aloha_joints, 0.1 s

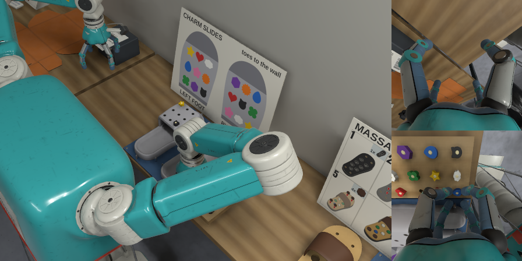R joints 111 59 -106 138 -85 61 137, 304 -174 47, -1 0 -100, -74 67 0, 26, tips 0 -20 123, 20 0 123, 0 20 123, -20 0 123. L joints 104 97 -87 128 -69 86 -36, 346 351 157, -1 0 -100, 6 -100 0, 109, tips 0 61 123, 61 0 123, 0 -61 123, -61 0 123. Torso joints 358. Base. Camera -151 -773 1075, 42 54 -73, 78 -62 -1
[1.807, 1.686, -1.517, 2.236, -1.211, 1.501, -0.624, 0.86, 0.000, 0.061, 0.123, 0.061, 0.000, 0.123, 0.000, -0.061, 0.123, -0.061, 0.000, 0.123, 1.944, 1.028, -1.850, 2.407, -1.483, 1.056, 2.392, 0.20, 0.000, -0.020, 0.123, 0.020, 0.000, 0.123, 0.000, 0.020, 0.123, -0.020, 0.000, 0.123, 0.358, 0.000, 0.000, 0.000]

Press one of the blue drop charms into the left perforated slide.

[1.806, 1.684, -1.517, 2.235, -1.211, 1.501, -0.624, 0.86, 0.000, 0.061, 0.123, 0.061, 0.000, 0.123, 0.000, -0.061, 0.123, -0.061, 0.000, 0.123, 1.912, 1.007, -1.867, 2.402, -1.536, 1.043, 2.417, 0.20, 0.000, -0.020, 0.123, 0.020, 0.000, 0.123, 0.000, 0.019, 0.123, -0.019, 0.000, 0.123, 0.358, 0.000, 0.000, 0.000]
